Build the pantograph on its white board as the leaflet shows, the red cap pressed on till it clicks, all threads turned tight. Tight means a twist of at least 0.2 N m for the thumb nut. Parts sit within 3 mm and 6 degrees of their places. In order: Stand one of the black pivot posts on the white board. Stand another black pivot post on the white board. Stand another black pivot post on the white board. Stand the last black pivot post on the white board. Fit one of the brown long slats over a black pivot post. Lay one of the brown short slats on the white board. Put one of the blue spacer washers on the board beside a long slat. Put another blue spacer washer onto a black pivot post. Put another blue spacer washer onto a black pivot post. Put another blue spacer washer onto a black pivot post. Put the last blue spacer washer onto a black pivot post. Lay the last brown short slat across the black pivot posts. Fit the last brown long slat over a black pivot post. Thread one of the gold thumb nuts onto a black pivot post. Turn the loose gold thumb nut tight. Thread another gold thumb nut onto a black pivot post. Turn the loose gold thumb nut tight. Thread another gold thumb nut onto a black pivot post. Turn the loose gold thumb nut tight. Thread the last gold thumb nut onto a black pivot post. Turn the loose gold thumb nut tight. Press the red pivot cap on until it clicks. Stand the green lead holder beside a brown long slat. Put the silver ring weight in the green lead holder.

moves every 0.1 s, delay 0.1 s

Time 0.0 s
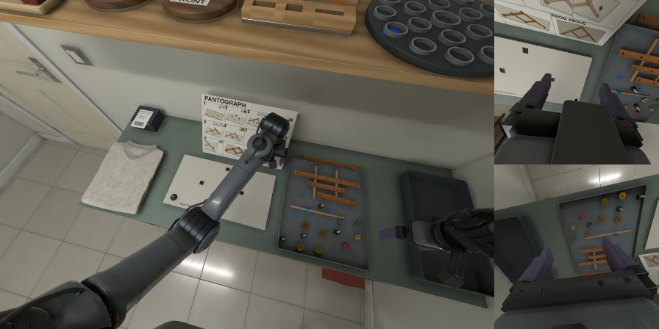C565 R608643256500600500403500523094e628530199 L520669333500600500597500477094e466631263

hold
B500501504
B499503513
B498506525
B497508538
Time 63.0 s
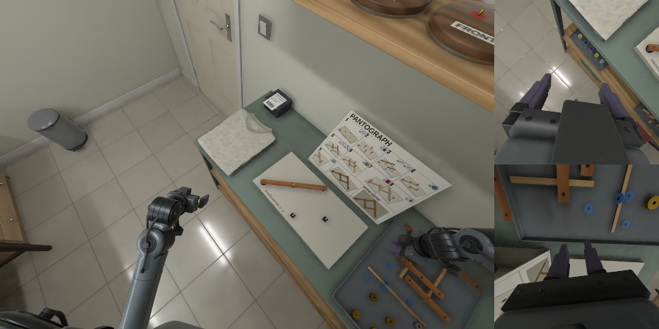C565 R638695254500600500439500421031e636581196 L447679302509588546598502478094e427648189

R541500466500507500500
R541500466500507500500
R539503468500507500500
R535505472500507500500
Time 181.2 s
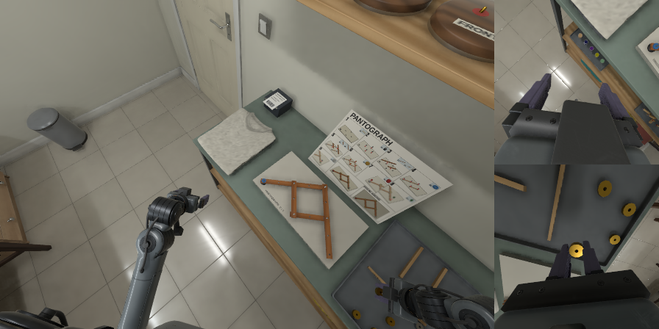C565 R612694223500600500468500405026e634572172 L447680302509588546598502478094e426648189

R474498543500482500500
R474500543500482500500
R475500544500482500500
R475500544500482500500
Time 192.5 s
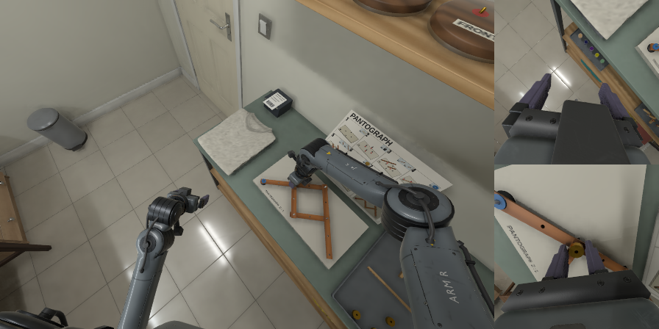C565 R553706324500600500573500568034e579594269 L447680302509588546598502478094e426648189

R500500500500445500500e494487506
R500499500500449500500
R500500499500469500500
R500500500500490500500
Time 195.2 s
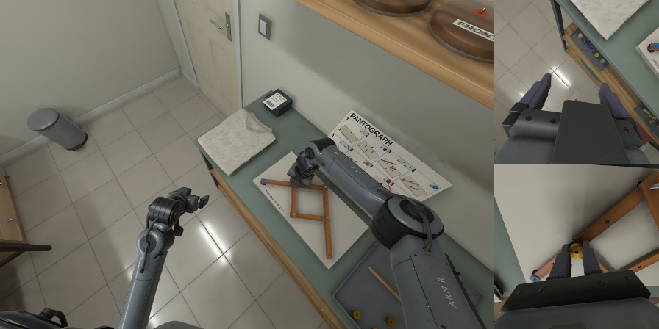C565 R553706324500600500572500430024e580604264 L447680302509588546598502478094e426648189

R500500500500554500500
R500500500500555500500
R500500500500555500500
R500500500500554500500
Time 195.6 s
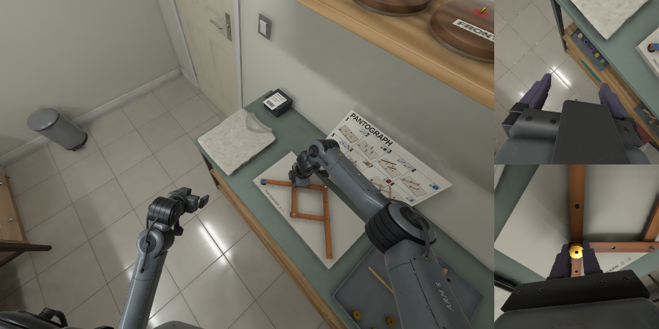C565 R553706324500600500496500400024e580609262 L447680302509588546598502478094e426648189

R500500500500554500500
R500500501500554500500
R500500501500554500500
R500500500501554500500
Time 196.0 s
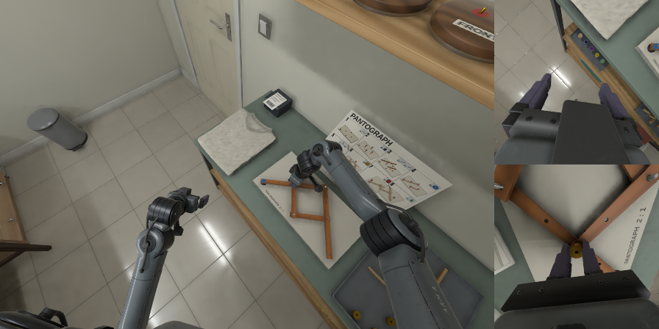C565 R553706324500600500424500435024e579613260 L447680302509588546598502478094e426648189

R500500500501554500500
R500500501500554500500
R500500501500554500500
R500500500500551500510
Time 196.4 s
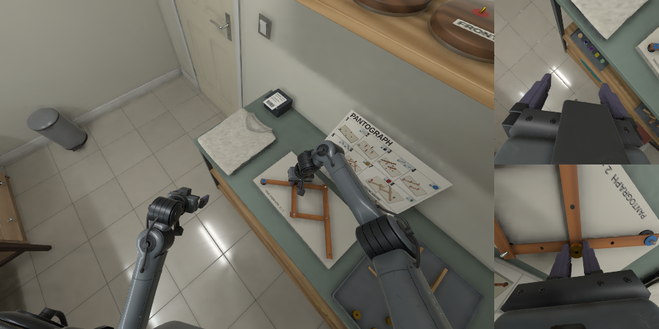C565 R553706324500600500401500512024e577617257 L447680302509588546598502478094e426648189

R501500500501532500509
hold
R501500501500501500500
hold
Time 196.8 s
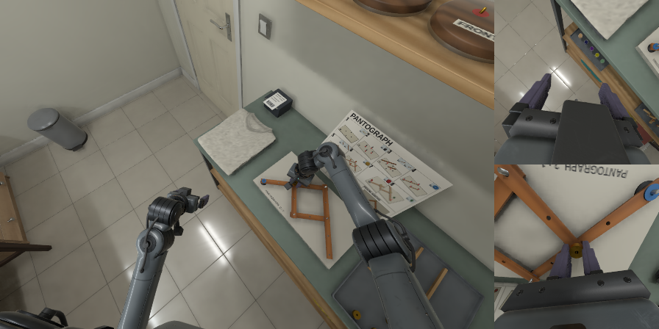C565 R553706324500600500418500558025e576620255 L447680302509588546598502478094e426648189

R499500500
R499500499500496500500
R500500500500477500500
R500500501500456500500
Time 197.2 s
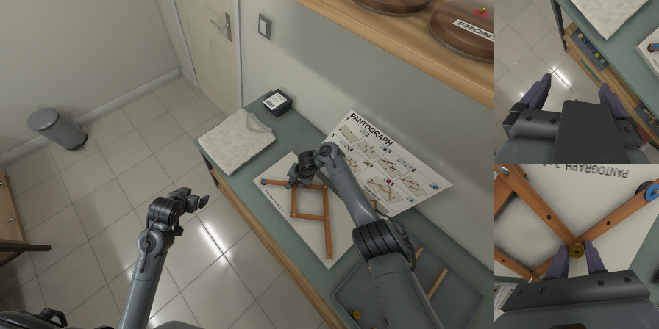C565 R553706324500600500417500556033e576620256 L447680302509588546598502478094e426648189

R500500501500447500500
R500500499500446500500e506489506
R500499499500446500500
R501500500500445500500
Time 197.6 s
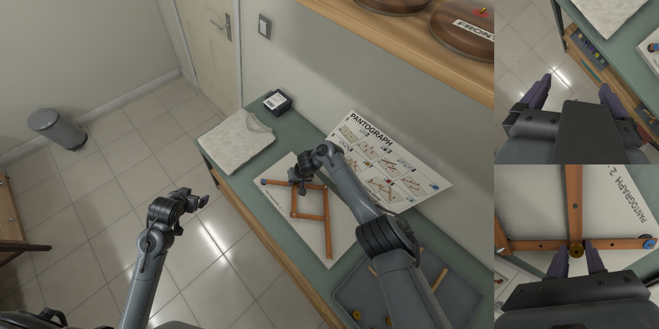C565 R553706324500600500401500485033e578616258 L447680302509588546598502478094e426648189

R500500500500445500500
R499500500500446500500
R500500500500446500500
R500499500500446500500
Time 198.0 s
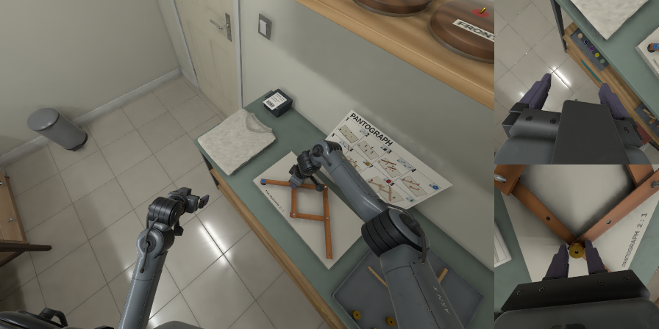C565 R553706324500600500445500416033e580612260 L447680302509588546598502478094e426648189

R500500500500445500500
R500500500500445500500
R500500500500446500500
R500500500500446500500
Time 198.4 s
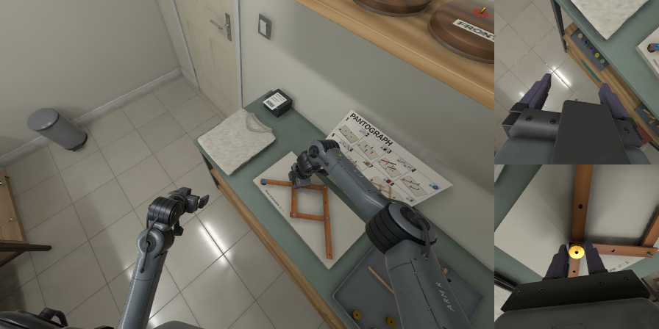C565 R553706324500600500525500403033e580608262 L447680302509588546598502478094e426648189

R500499500500446500500
R500500500500445500500
R500500501500445500500
R500500500500446500500
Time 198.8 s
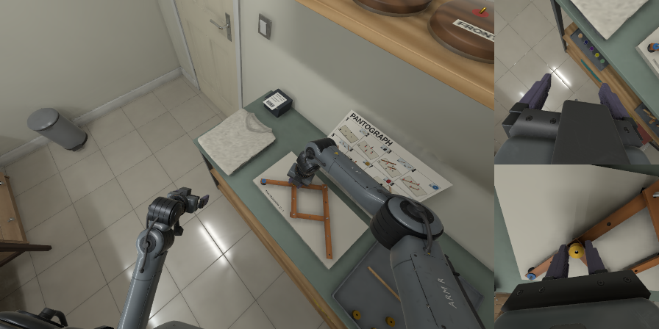C565 R553706324500600500589500454033e580603264 L447680302509588546598502478094e426648189

R500500500501446500500e501485507
R500500500501445500500
R500499500500445500500
R499499500500446500500
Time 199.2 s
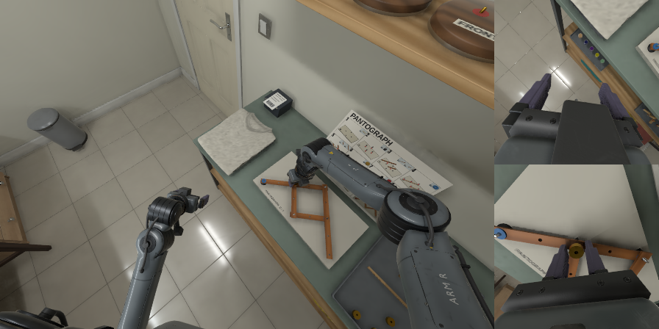C565 R553706324500600500594500535033e580597267 L447680302509588546598502478094e426648189

R500500500500446500500
R501500500500446500500
R500500500500446500500
R500500500500450500500
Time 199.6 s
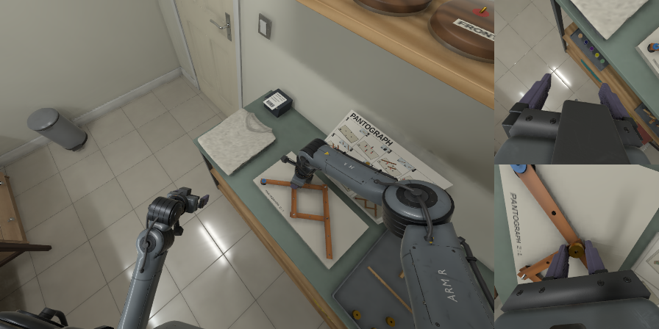C565 R553706324500600500537500593033e578591270 L447680302509588546598502478094e426648189

R500500500500469500500
R500500500500489500500
hold
R500499500500500500467
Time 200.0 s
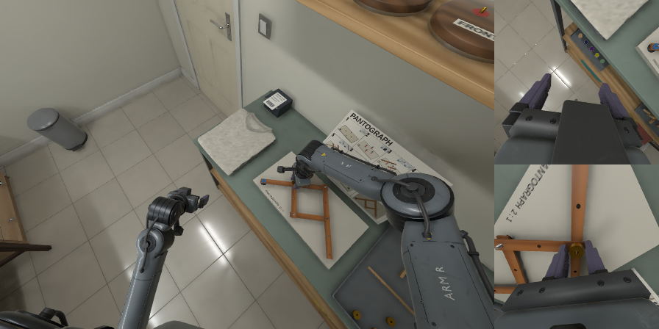C565 R553706324500600500489500599033e577588271 L447680302509588546598502478094e426648189

hold
hold
hold
hold
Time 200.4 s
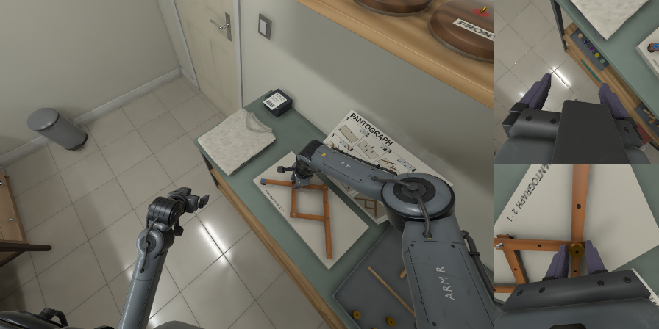C565 R553706324500600500489500599033e577588271 L447680302509588546598502478094e426648189

hold
hold
hold
R500501500500524500500
R500501500500547500500
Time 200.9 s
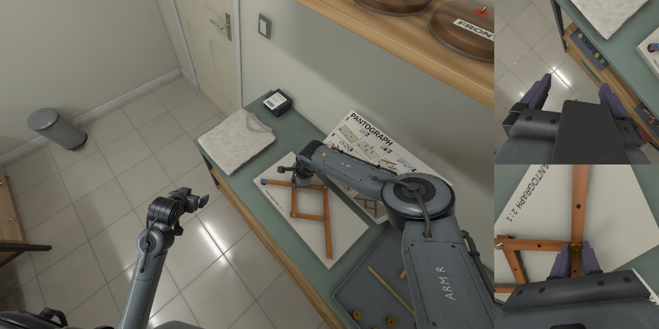C565 R553706324500600500489500599024e577588271 L447680302509588546598502478094e426648189

R500501500500554500500
R500501500500554500500
R500500500500555500500
R500501500500555500500
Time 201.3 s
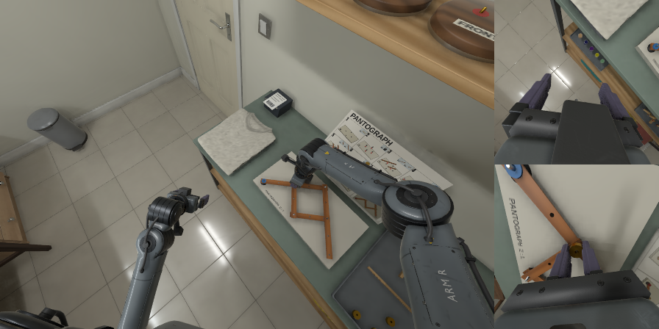C565 R553706324500600500561500579024e579593269 L447680302509588546598502478094e426648189

R500501500500554500500
R500500500500554500500
R500501500501555500500
R500501500501555500500
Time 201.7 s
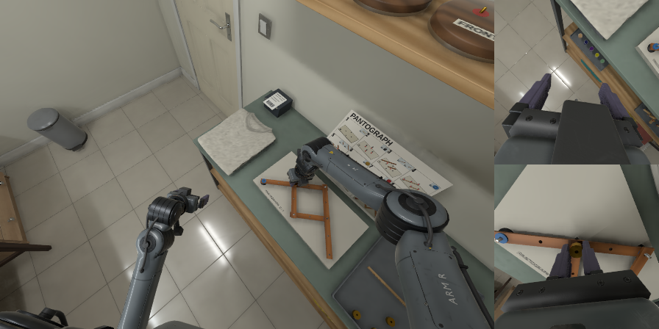C565 R553706324500600500600500508024e580599266 L447680302509588546598502478094e426648189

R500500501500554500500
R500500501500554501500
R500501501500555500500
R500501501500555500500
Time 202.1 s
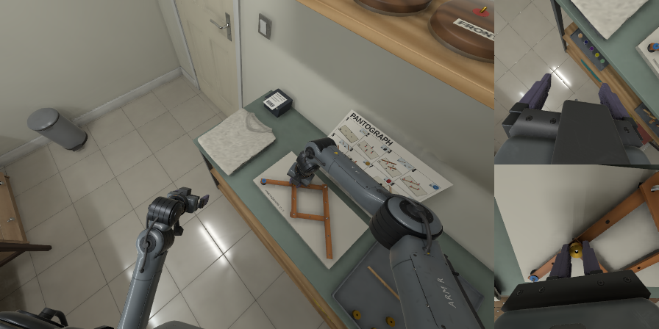C565 R553706324500600500573500432024e580604264 L447680302509588546598502478094e426648189

R500500500501554500500
R500500500501554500500
R501501501500554500500
R500501501500555500500
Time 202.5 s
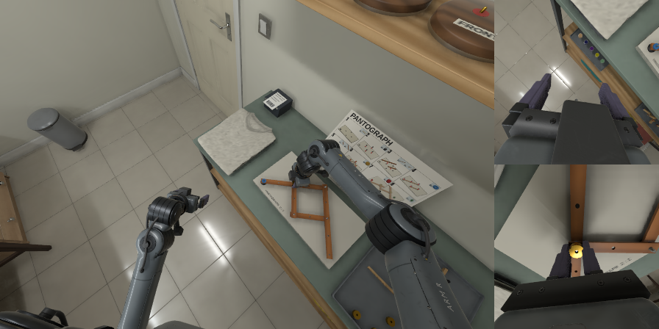C565 R553706324500600500498500400024e580609261 L447680302509588546598502478094e426648189

R500500500500555500500
R501501500500555500500
R501501500500554500500
R500500500500554500500
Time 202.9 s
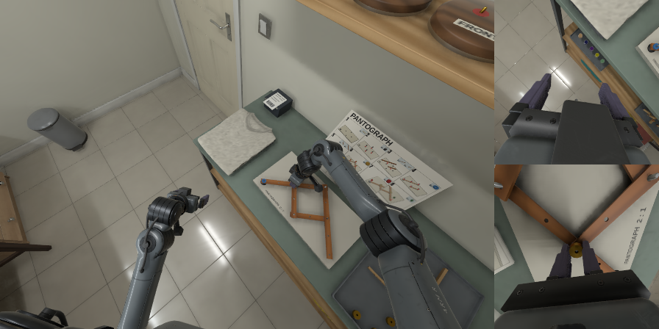C565 R553706324500600500424500435024e579614259 L447680302509588546598502478094e426648189

R500500500500554500500e498506496
R500501500500554500500
R500501500500555500500
R500500500500551500510
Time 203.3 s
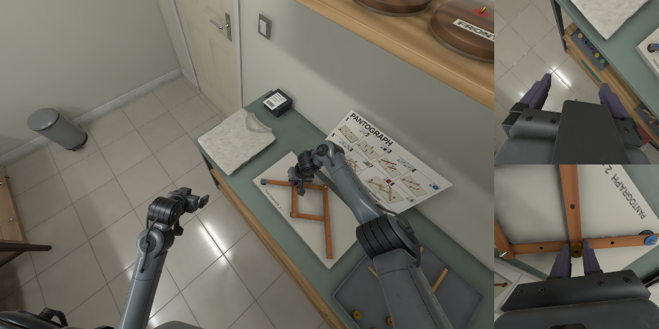C565 R553706324500600500401500512024e577617257 L447680302509588546598502478094e426648189

R500500500500531500509
R500501500500511500500
hold
hold
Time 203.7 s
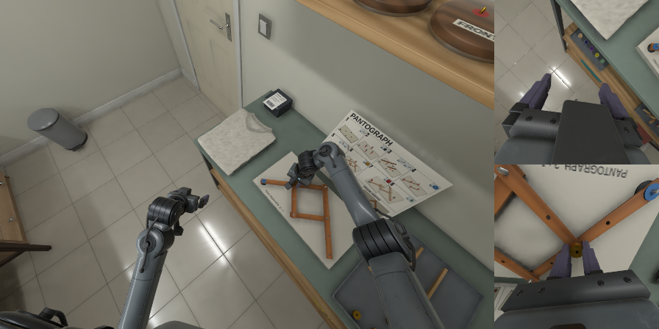C565 R553706324500600500418500558024e576620256 L447680302509588546598502478094e426648189

R500500500
R500499500500496500500
R500499500500476500500
R500500501500456500500
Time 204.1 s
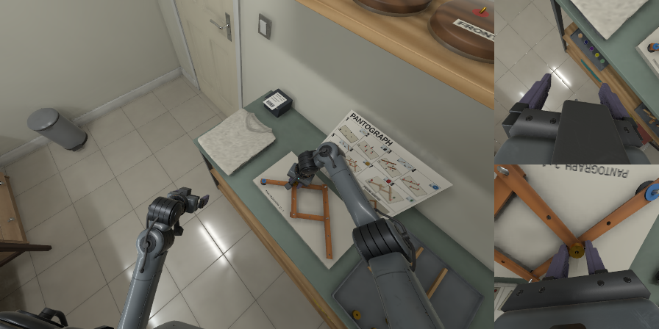C565 R553706324500600500417500556033e576620256 L447680302509588546598502478094e426648189

R500500501500447500500
R500500500500446500500
R500500500500445500500
R500500499500445500500
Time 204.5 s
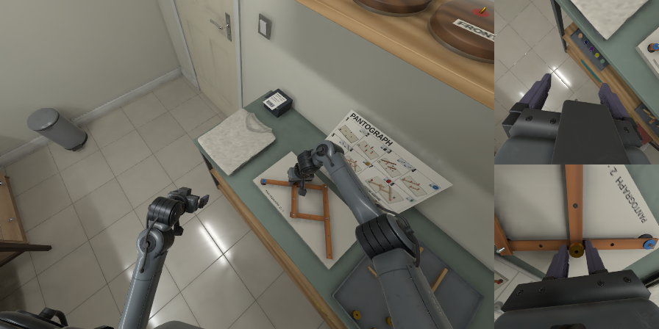C565 R553706324500600500401500485033e578616258 L447680302509588546598502478094e426648189

R500499500500446500500
R500500500500446500500
R500500500500446500500
R500500500500446500500
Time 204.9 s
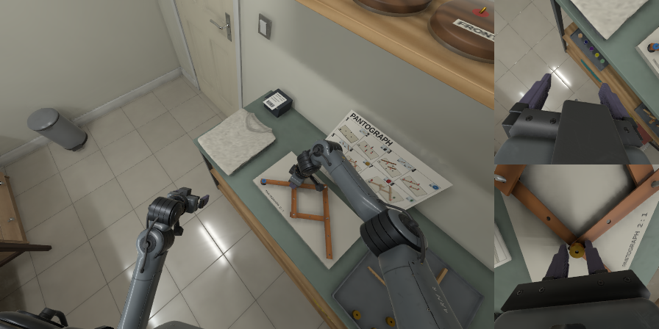C565 R553706324500600500445500417033e579612260 L447680302509588546598502478094e426648189

R500500500500445500500
R500500500500445500500e502487507
R500500500500446500500
R500499501500446500500
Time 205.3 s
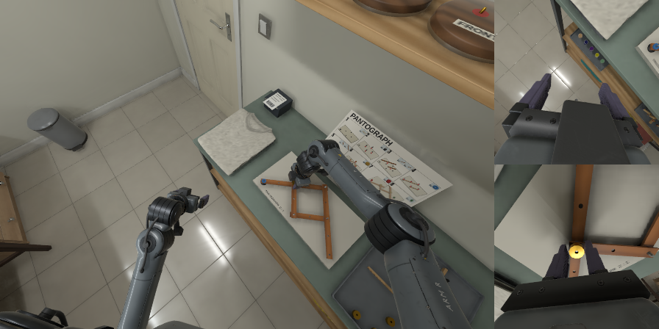C565 R553706324500600500525500403033e580608262 L447680302509588546598502478094e426648189

R500500500500446500500
R500500500500446500500
R500500500500445500500
R500499500500445500500
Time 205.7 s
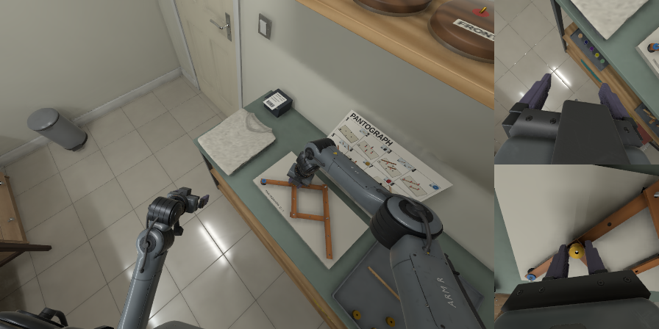C565 R553706324500600500588500453033e580603265 L447680302509588546598502478094e426648189

R500500500500446500500
R500500500500446500500
R499500500500445500500
R500500500500446500500
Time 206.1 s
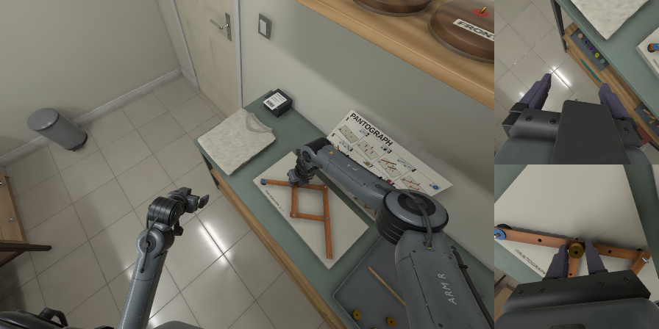C565 R553706324500600500594500535033e580598267 L447680302509588546598502478094e426648189

R500500500500446500500
R500499500500446500500
R500499500500446500500
R500500500500449500500
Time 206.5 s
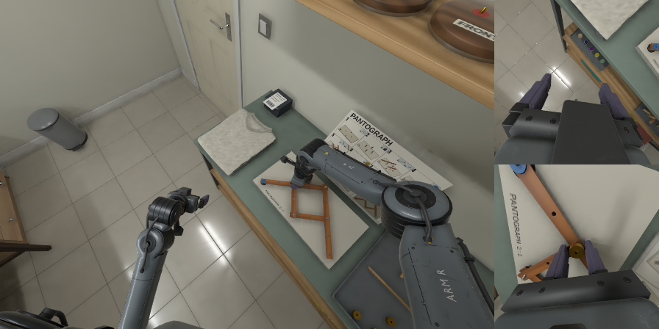C565 R553706324501600500537500593033e578592270 L447680302509588546598502478094e426648189

R500500500500468500500
hold
hold
R500500500500500500467
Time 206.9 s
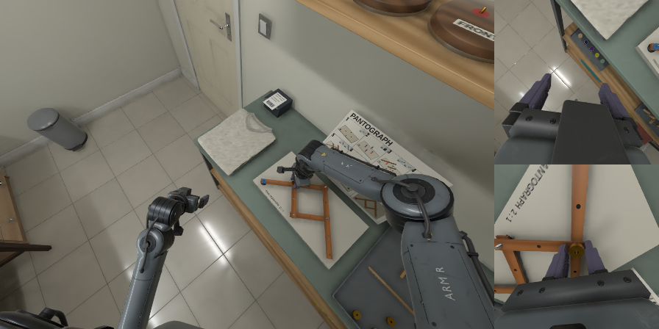C565 R553706324500600500489500599033e577589271 L447680302509588546598502478094e426648189

hold
hold
hold
hold
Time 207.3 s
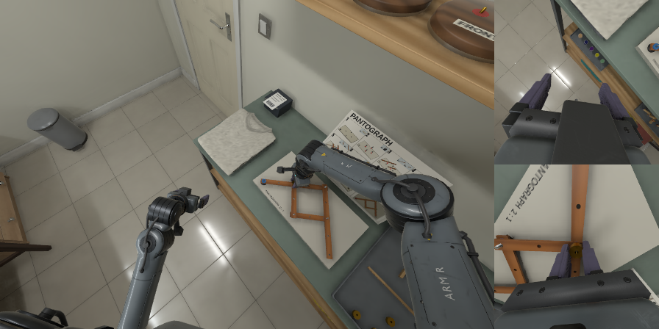C565 R553706324500600500489500599025e577589271 L447680302509588546598502478094e426648189

hold
R500500500500524500500
R500500500500547500500
R500500500500554501500
R500501500500554501500
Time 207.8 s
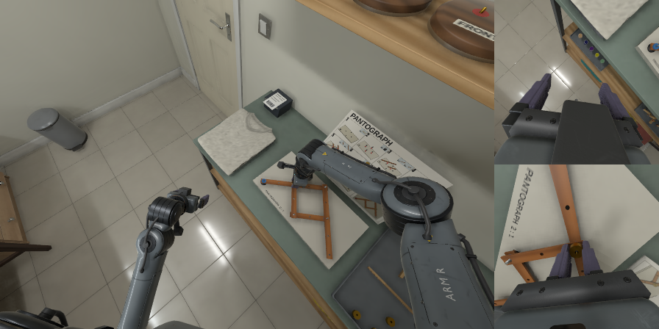C565 R553706324501600500524500597024e578591270 L447680302509588546598502478094e426648189

R500500500500554500500
R500500500500555500500
R500501500500555500500
R500501500500554500500
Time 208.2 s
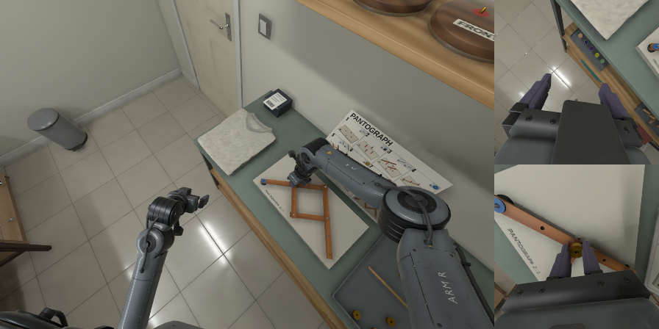C565 R553706324500600500588500547024e580597267 L447680302509588546598502478094e426648189

R500500500500554500500
R500500500500554500500
R500500500500554500500
R500500500500555500500
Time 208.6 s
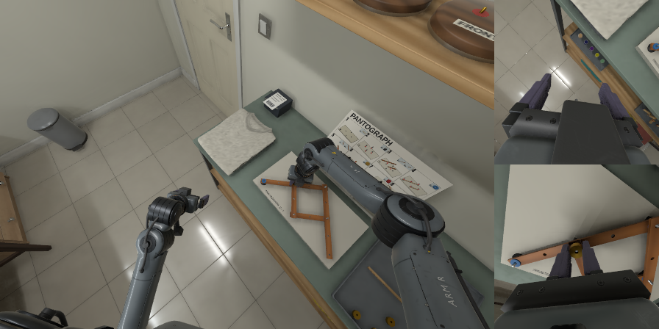C565 R553706324500600500594500467024e580603265 L447680302509588546598502478094e426648189

R500500500500555500500
R500501500500554500500
R500501500500554500500
R500500500500555500500
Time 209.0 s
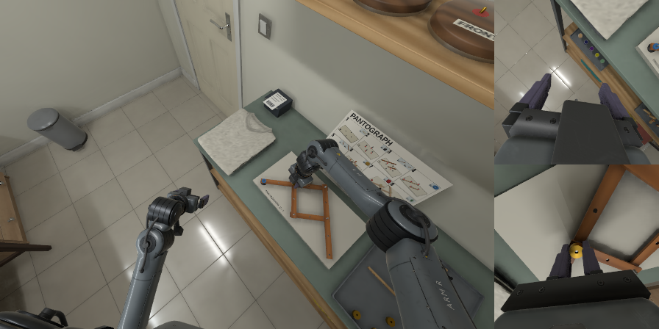C565 R553706324500600500539500408024e580608262 L447680302509588546598502478094e426648189

R500500500500554500500e499507496
R500500500500554500500
R500500500500555500500
R500500500500555500500
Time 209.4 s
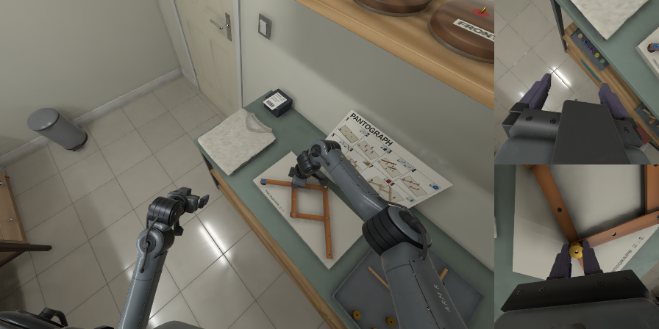C565 R553706324500600500457500410024e579611260 L447680302509588546598502478094e426648189

R500500500500554500500
R500501500500554500500
R500500500500554500500
R500500500500555500500
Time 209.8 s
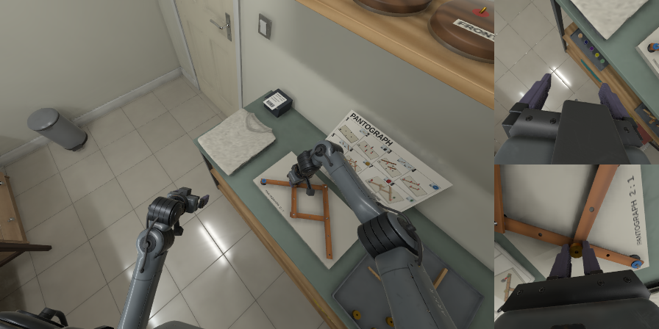C565 R553706324500600500404500471024e578616258 L447680302509588546598502478094e426648189

R500501500500555500500
R500501500500550500510
R500500500500531500509
R500500500500511500500
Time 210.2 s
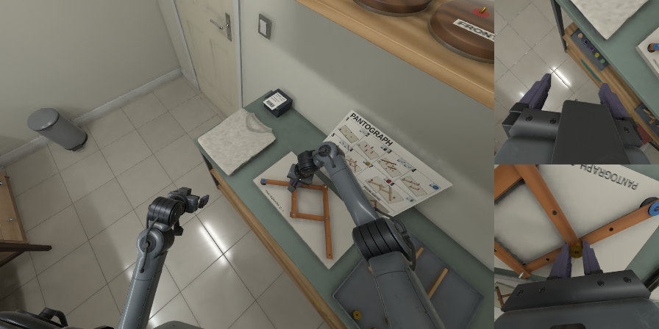C565 R553706324500600500413500549024e576620256 L447680302509588546598502478094e426648189

hold
hold
hold
R500500500500496500500
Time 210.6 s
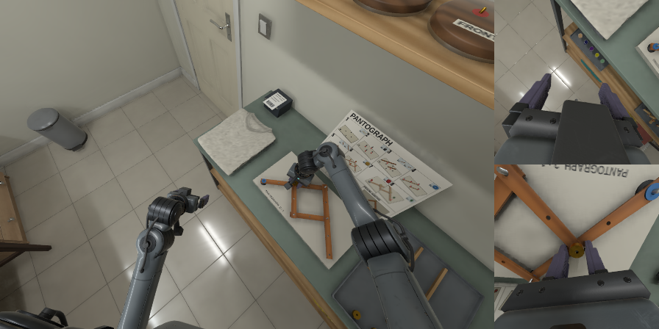C565 R553706324500600500418501558033e576620256 L447680302509588546598502478094e426648189

R500500500500477500500
R500500501500456500500
R500500501500447500500
R500500500500446501500e507489506
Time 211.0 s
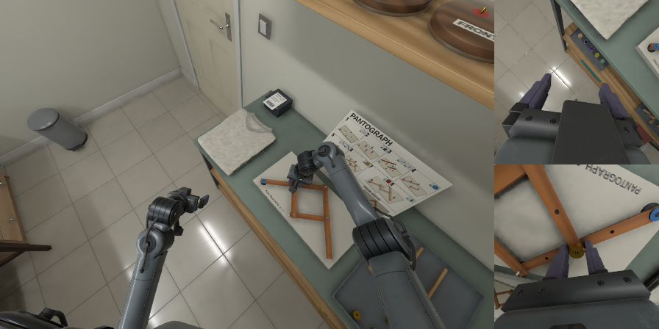C565 R553706324501600500403501526033e576618257 L447680302509588546598502478094e426648189

R500500499500445501500
R501499500500445500500
R500500500500446500500
R500500500500446500500
